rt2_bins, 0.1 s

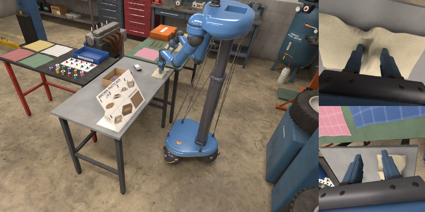R 460 -349 163, 42 0 -91, -91 1 -42, 41. L 460 -163 14, 0 0 -100, 0 100 0, 39. Base. Camera -237 1626 1093, 28 -73 -62, -91 -40 6

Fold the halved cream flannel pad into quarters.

0 128 128 128 128 128 128 143 128 128 128 128 128 128 149 128 128 128
